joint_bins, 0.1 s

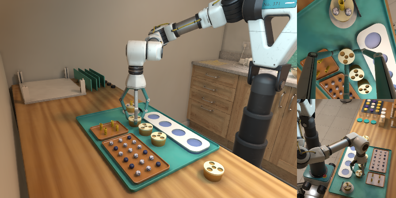R joints 50 56 -69 113 65 -86 -69, 499 -282 33, 0 0 -100, -53 85 0, 53, tips 0 -33 199, 29 16 199, -28 16 199. Torso joints 483. Base. Camera 901 370 414, -55 -76 -35, -82 57 4

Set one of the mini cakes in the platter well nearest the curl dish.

128 128 130 129 129 127 137 56 128 128 128 128 128 128 128 128 128 128 128 128 128
